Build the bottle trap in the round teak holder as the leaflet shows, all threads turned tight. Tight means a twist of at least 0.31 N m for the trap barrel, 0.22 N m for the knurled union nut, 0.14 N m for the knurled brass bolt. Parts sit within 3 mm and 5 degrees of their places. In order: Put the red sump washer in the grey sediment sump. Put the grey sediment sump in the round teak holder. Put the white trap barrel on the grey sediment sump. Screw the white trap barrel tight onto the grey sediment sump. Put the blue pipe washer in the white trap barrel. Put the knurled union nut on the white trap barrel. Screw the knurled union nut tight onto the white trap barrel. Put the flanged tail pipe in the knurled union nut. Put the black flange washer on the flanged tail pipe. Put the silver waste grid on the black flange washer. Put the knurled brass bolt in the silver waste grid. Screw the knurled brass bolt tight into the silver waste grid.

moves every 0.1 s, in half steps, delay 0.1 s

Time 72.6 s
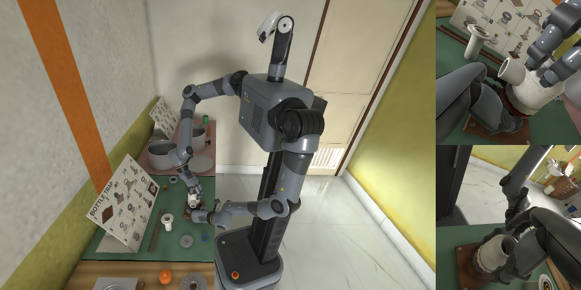C533 R476697439500600499577499437077t517500624i528593625m506593625r487540567e469592518 L476721437472537588593489534035t517488624i527418625m506455563r486458557e567639374

R501508496500390500500e487516403
R501512496502392501500e491510398
R500514497502398501500e498510406
R500512497502410501500e503508422
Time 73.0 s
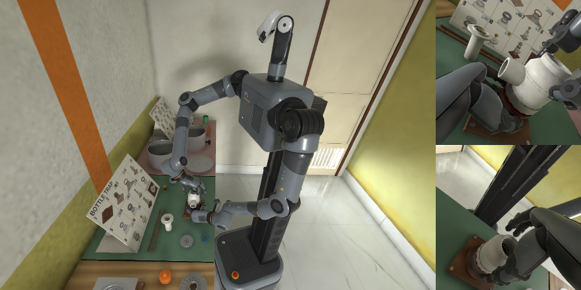C533 R476698438501600498599499512077t517500624i528593625m506593625r487540567e466596500 L476721437472537588593489534035t517488624i527418625m506455563r486458557e567639374

R498506499502444501500
hold
hold
hold
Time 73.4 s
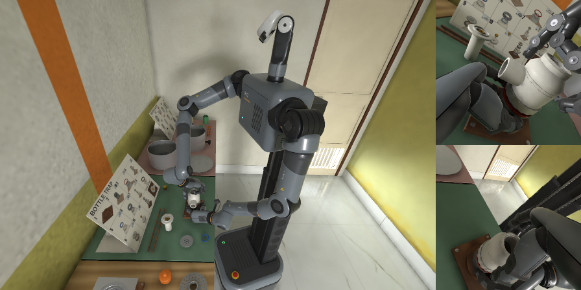C533 R476700438502600499585499552077t517500624i528593625m506593625r487540567e467597489 L476721437472537588593489534035t517488624i527418625m506455563r486458557e567639374

R500500500500502500500t500505500i499495500m500495500
R501500498500504500500t500511500i499489500m500489500
R501500498500506500500t500512500i499488500m500488500
R500500500500512500500t500512500i499488500m500488500
